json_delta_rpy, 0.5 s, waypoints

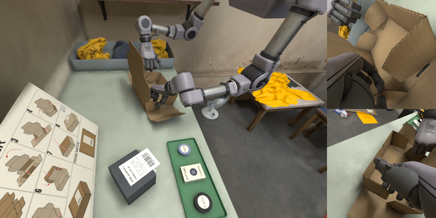R 443 -198 101, 1 -25 -97, -5 97 -25, 0, tips 64 95 80, 24 80 105, 5 84 111, -14 78 106, -33 69 91. L 496 84 44, 45 7 -89, -15 99 0, 0, tips 16 -36 108, 21 -49 109, 5 -45 63, -12 -43 56, -28 -41 51. Base. Camera 669 618 566, -28 -66 -70, -94 33 7

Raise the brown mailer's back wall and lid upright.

{"right": {"position": {"x": 25.6, "y": 1.7, "z": -33.7}, "rotation": {"roll": 0.0, "pitch": -0.1, "yaw": 0.0}, "thumb": {"thumb_x": 0.1, "thumb_y": -0.1, "thumb_z": 0.0}, "index": {"index_x": 0.3, "index_y": 0.6, "index_z": -0.1}, "middle": {"middle_x": 0.0, "middle_y": -0.5, "middle_z": -0.7}, "ring": {"ring_x": -0.3, "ring_y": -0.2, "ring_z": 0.0}, "little": {"little_x": 0.0, "little_y": -0.1, "little_z": 0.0}}, "left": {"position": {"x": -1.1, "y": 1.1, "z": -5.9}, "rotation": {"roll": 0.3, "pitch": 0.3, "yaw": 0.0}, "thumb": {"thumb_x": 5.2, "thumb_y": -13.1, "thumb_z": -5.5}, "index": {"index_x": -1.0, "index_y": 12.0, "index_z": -7.0}, "middle": {"middle_x": 0.0, "middle_y": -0.1, "middle_z": 0.0}, "ring": {"ring_x": 0.1, "ring_y": -0.1, "ring_z": 0.0}, "little": {"little_x": 0.2, "little_y": -0.1, "little_z": 0.0}}}
